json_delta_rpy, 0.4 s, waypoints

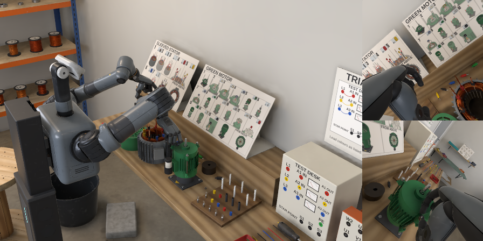R 512 -55 184, -1 0 -100, 12 -99 0, 5, tips 17 30 108, 25 59 109, 6 45 65, -13 42 57. L 547 260 289, -1 0 -100, -99 -11 1, 28, tips 17 -16 108, 27 -78 109, 6 -44 75, -13 -40 66. Base. Camera -402 -1595 1292, 46 74 -48, 85 -53 0

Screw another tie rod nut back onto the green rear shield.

{"right": {"position": {"x": 3.1, "y": -1.8, "z": 0.6}, "rotation": {"roll": 0.0, "pitch": 0.0, "yaw": 45.1}, "thumb": {"thumb_x": 1.0, "thumb_y": 0.7, "thumb_z": 0.0}, "index": {"index_x": -0.2, "index_y": 1.8, "index_z": 0.0}, "middle": {"middle_x": 0.0, "middle_y": -0.8, "middle_z": 9.2}, "ring": {"ring_x": 0.2, "ring_y": -2.2, "ring_z": 8.7}}, "left": {"position": {"x": -0.4, "y": -0.2, "z": 0.1}, "thumb": {"thumb_x": 0.1, "thumb_y": 0.1, "thumb_z": 0.0}, "index": {"index_x": 0.1, "index_y": -0.3, "index_z": -0.1}, "middle": {"middle_x": 0.0, "middle_y": -0.2, "middle_z": -0.3}, "ring": {"ring_x": -0.2, "ring_y": -0.1, "ring_z": -0.4}}, "base": {"forward": -0.1, "left": 0.0, "turn_left": 0.0}}
